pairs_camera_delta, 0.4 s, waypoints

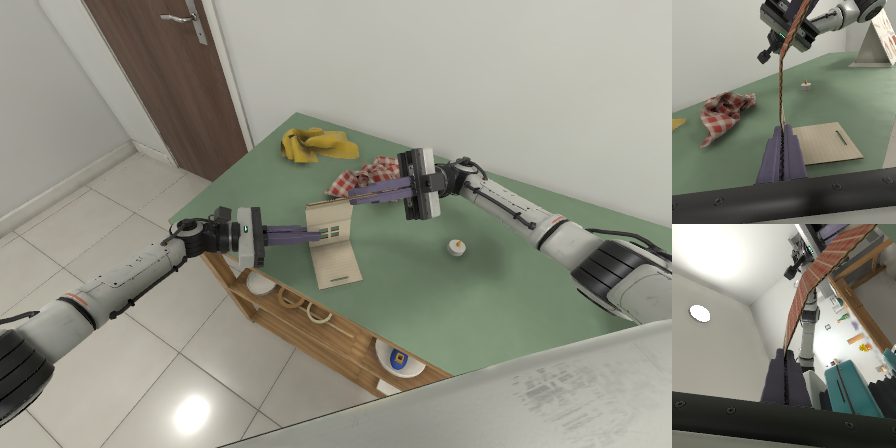R 37 -46 454, -85 20 -48, 17 98 11, 2. L -50 24 635, 94 -2 35, 24 77 -60, 2. Base. Head -14 52. Camera 1348, 0 -61 -79

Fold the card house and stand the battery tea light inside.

R: position x=+6 y=+30 z=+3 rotation rx=+17.0 ry=-3.1 rz=+2.4 grip=-2 | L: position x=+1 y=-1 z=-1 rotation rx=+0.1 ry=+0.2 rz=-0.1 grip=-2 | base forward=+0 left=+0 turn_left=+0.0 | head pan=+0.1 tilt=-0.1
